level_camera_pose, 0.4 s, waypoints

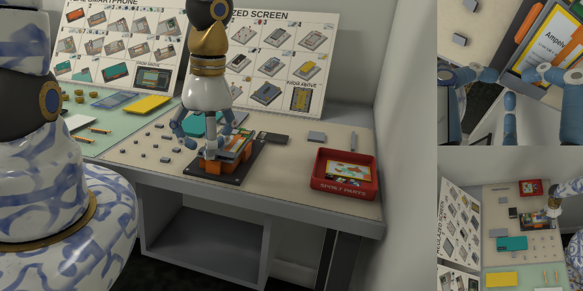R -15 283 578, -1 100 1, 94 1 -34, 34, tips 0 -25 132, 22 12 133, -22 12 133. Base. Camera 324, 1 42 91, 100 -3 0
R496571395499600501594501466034t500500500i500500500m500500500 B500500500

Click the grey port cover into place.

R496569395499600501594501466034
